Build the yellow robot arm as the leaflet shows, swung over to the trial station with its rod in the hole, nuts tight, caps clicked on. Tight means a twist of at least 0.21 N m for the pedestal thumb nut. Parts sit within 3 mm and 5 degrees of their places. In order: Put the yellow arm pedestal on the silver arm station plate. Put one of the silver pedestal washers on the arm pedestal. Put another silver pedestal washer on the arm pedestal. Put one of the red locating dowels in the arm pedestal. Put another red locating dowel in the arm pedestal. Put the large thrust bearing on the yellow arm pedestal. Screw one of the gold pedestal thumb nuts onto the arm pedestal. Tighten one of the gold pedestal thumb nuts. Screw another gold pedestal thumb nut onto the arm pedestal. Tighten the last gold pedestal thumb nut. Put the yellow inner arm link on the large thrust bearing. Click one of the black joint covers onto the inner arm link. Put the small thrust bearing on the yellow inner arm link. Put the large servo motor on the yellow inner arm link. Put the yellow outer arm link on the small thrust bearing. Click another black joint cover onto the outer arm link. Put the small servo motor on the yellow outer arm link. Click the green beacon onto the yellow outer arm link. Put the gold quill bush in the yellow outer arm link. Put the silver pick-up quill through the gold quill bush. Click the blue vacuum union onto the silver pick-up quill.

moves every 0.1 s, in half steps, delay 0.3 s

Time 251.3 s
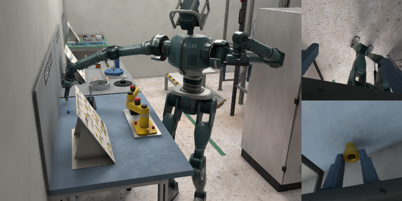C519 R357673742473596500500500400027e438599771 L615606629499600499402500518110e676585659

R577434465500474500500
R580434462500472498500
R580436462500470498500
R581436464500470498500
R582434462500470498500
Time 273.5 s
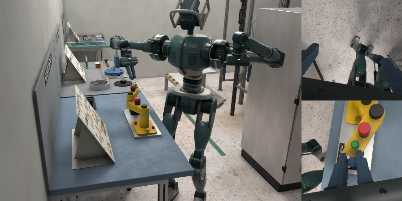C519 R479623692530585457418500443015e441586788 L616606629499600499402500518110e676585659

hold
R478500497500498500500
R460500496
R456502496
R462502496
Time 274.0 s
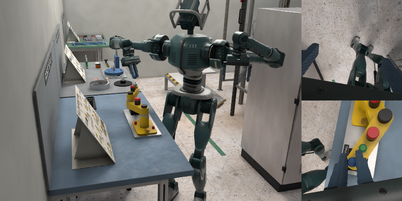C519 R482622692531585458419500441015e441586786 L615606629499600499402500518110e676585659

R476500497
hold
hold
hold
R522502503
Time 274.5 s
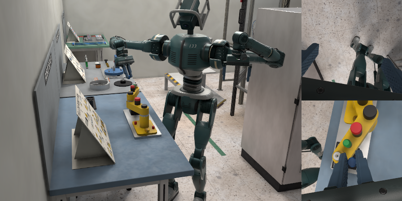C519 R473622691532585458420500440015e441586788 L615606629499600499402500518110e676585659

R544502506
R550504506
R542504506
R524514503
R510522502
R502526500
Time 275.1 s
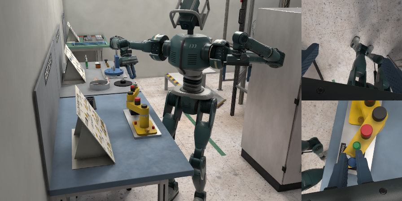C519 R480622692531585458420500440015e441586787 L616606629499600499402499518110e676585659

R498524500
R500520500
R500518500
R500516500
R500514500
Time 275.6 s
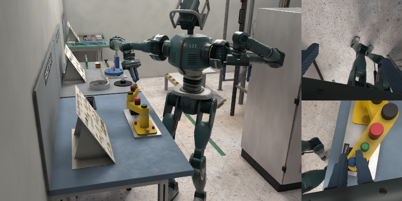C519 R483628692532585458420500440015e441587787 L615606629499600499402500518110e676585659

hold
hold
R500494498
R498480498
R500468498
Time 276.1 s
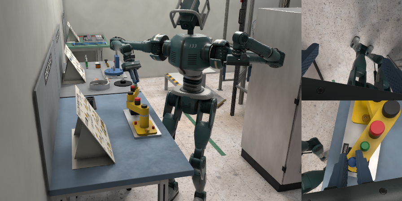C519 R483630692532585457420500440015e441587788 L616606629499600499402499518110e676585659

R500466500
R500480500
R500494500
hold
hold
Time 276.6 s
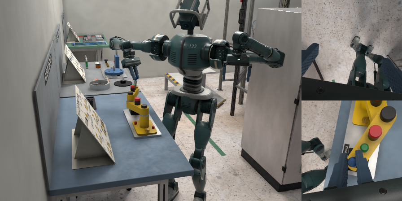C519 R483624692531585458420500440015e441587786 L616606629499600499402499518110e676585659

R500514502502500500500
R502528502504500502500
R502532502504500502500
R500526502
R500522502
R500518502
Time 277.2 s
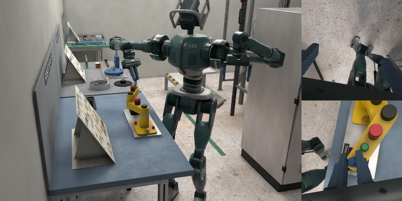C519 R483627692531586459420500440015e441587786 L615606629499600499402500518110e676585659

R500522502
R500526500
hold
hold
hold
